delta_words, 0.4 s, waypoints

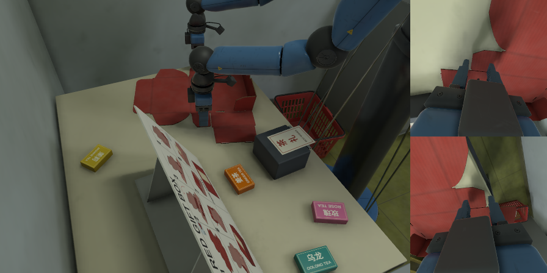R -30 704 1103, 0 100 -8, -6 8 100, 44. L -6 704 774, 0 100 6, -7 -6 100, 44. Base. Camera 1537, 0 72 70, 100 0 0

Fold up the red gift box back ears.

R right 4 down 21 near 7 tipright 1 L right 4 down 20 away 9 tipaway 0 B500500500
